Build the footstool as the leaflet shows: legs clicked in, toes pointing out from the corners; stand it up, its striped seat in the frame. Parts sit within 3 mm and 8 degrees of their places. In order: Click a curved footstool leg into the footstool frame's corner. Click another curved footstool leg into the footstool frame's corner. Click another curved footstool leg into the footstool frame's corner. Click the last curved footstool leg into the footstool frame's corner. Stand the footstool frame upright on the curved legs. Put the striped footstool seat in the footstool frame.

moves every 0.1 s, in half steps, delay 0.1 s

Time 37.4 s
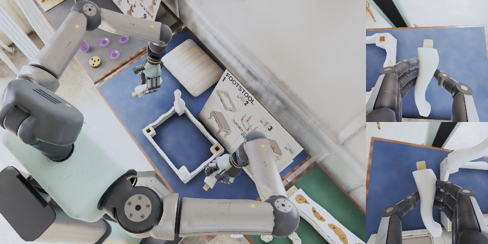C568 R510821320455588485429476567026t500479643i523524646m500522647r477518645e545716269 L434818420466587463446514583026t500522644i523476647m500478646r477479646e402712430

R468472555539456484500 L545422486468522459500
R463476560539458486500 L551426482468522459500
R457480562541460486500 L557430477470522461500
R453480564541460486500 L559432471470522459500
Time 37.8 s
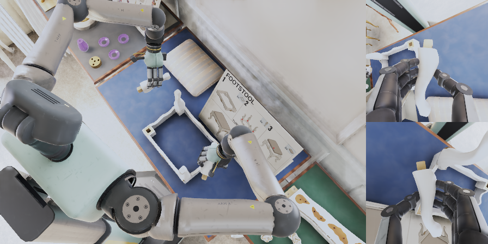C568 R502815333469595500410471532026t500479643i523524646m500522647r477518645e545713269 L445802416485583447470548583026t500522644i523476647m500478646r477479646e394704433

R447482564541462488500e499500524 L562438467474522459500
R441482565542462490500e499502522 L566440463474522457500
R435480565542462490500 L570446455476522457500
R429480563542464492500 L572452451478522457500
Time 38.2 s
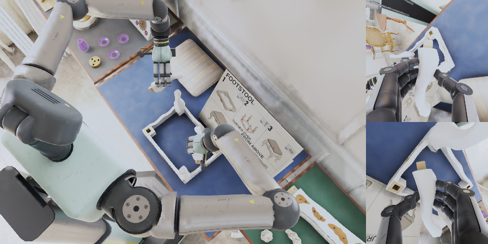C568 R491812348474594521403475495026t500479643i523524646m500522647r477518645e545713273 L460789409500573432502568573026t500522644i523476647m500478646r477479646e394701432

R421478563542468496500 L575458445480522455500
R415478558542470498500 L575466439482520455500
R409476554540472500500e493532526 L575478433486518457500
R402476550540472504500e491540524 L577486425490518456500
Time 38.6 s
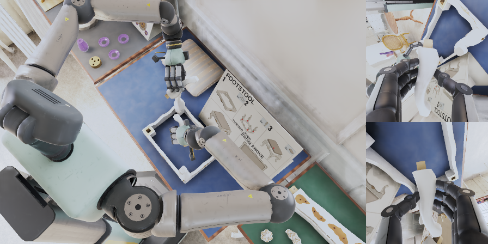C568 R473807362469585543408484465026t500479643i523524646m500522647r477518645e544718278 L478780396510561421537571560026t500522644i523476647m500478646r477479646e399704431

R398478541540476508500e489550516 L576498423492516456500
R392480531539478514500e484562509 L574510417496514456500t500471486m500517494
R391488521539480520500e478576499 L570524415500512456500
R395502511539482524500e472586491 L566534413502510454500
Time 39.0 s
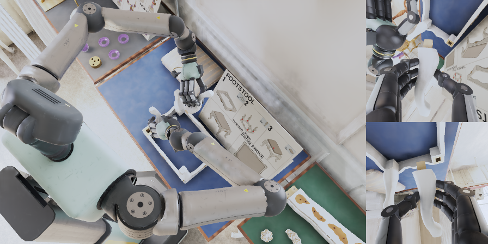C568 R453802370457570556416490447026t500479643i523524646m500522647r477518645e542728283 L493780381516553417562560551026t500522644i523476646m500478646r477479646e406712428

R428530501531488521500 L558548415504506456500
R458554496521492519500 L552560414508504456500
R482550497512496511500 L544572422512500456500
R494534498t500527488m500479492 L535582432512498458500e513560475
